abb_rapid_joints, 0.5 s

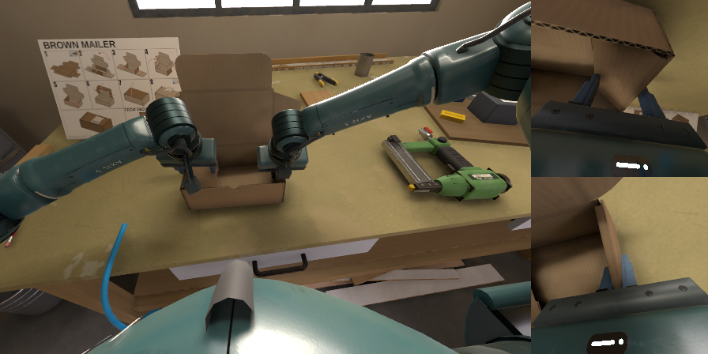R joints 111 24 -124 108 -106 57 -89, 500 -89 23, 42 0 -91, -2 -100 -1, 9. L joints 71 32 -70 110 -130 99 -113, 503 117 61, 46 7 -89, 1 100 8, 66. Torso joints 286. Base. Head -7 46. Camera 109 -9 416, 69 -8 -72, -12 -99 0
T_ROB_R: MoveAbsJ [110.9,24.0,-124.3,107.5,-105.9,57.0,-89.5], vmax, fine, tool0;
T_ROB_R: g_MoveTo 9.0;
T_ROB_L: MoveAbsJ [70.7,32.1,-70.3,110.5,-130.0,99.2,-113.3], vmax, fine, tool0;
T_ROB_L: g_MoveTo 65.8;
Set_torso [286.3];
Set_base [0.0,0.0,0.0];
Set_head [-6.9,45.7];

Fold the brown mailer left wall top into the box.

T_ROB_R: MoveAbsJ [110.7,24.5,-124.8,108.3,-108.0,56.2,-88.1], vmax, fine, tool0;
T_ROB_R: g_MoveTo 0.0;
T_ROB_L: MoveAbsJ [72.4,31.0,-77.4,107.9,-132.9,101.6,-112.5], vmax, fine, tool0;
T_ROB_L: g_MoveTo 32.4;
